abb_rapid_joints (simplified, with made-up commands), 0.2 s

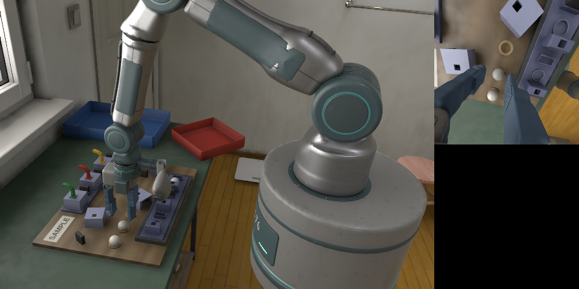R joints 29 58 109 0 12 -98, 456 -239 66, 0 0 -100, -93 36 0, 40. Torso joints 349. Base. Camera 436 630 777, -21 -85 -49, -98 20 7
MoveAbsJ [29.4,58.4,109.2,0.4,12.3,-98.3], v10, fine, tool0;
g_MoveTo 40.4;
Set_torso [348.6];
Set_base [0.0,0.0,0.0];

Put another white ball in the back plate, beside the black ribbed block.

MoveAbsJ [29.3,60.2,108.1,0.4,11.6,-98.3], v40, fine, tool0;
